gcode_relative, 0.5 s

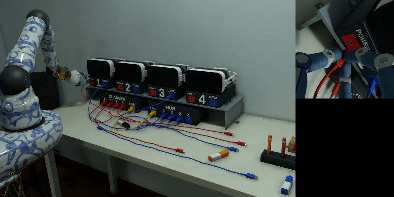R 651 273 132, 85 -1 -52, 25 -86 44, 7, tips 0 -13 145, 7 4 143, -11 7 146. Base. Camera -526 -1036 612, 76 56 -33, 58 -81 -6

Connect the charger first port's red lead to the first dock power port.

G91 G1 X13.4 Y0.8 Z1.2 A0.0 B0.0 C0.0 S0.0
